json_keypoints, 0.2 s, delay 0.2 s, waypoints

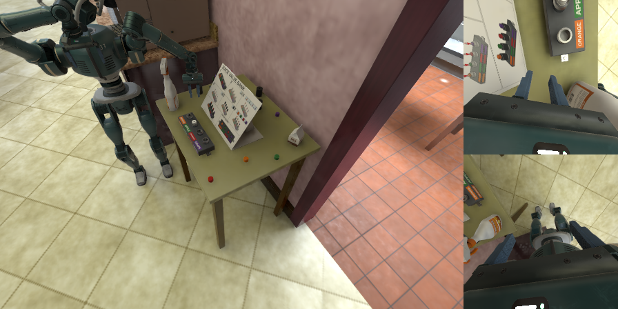R 288 16 381, 0 0 -100, 0 -100 0, 110. L 322 474 116, 28 -6 -96, -22 -98 0, 33. Base. Camera 1412 316 907, -59 21 -78, 33 94 1
{"right": {"points": [287.7, 15.8, 501.2, 287.7, 81.1, 381.3, 287.6, -48.9, 381.0]}, "left": {"points": [288.6, 480.7, 231.5, 315.9, 447.4, 116.4, 327.5, 499.6, 116.5]}, "base": [0.0, 0.0, 0.000]}

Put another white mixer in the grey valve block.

{"right": {"points": [287.8, 16.0, 500.9, 287.8, 81.3, 381.1, 287.7, -48.7, 380.8]}, "left": {"points": [193.2, 536.0, 239.4, 223.9, 502.7, 125.1, 234.3, 555.2, 125.2]}}
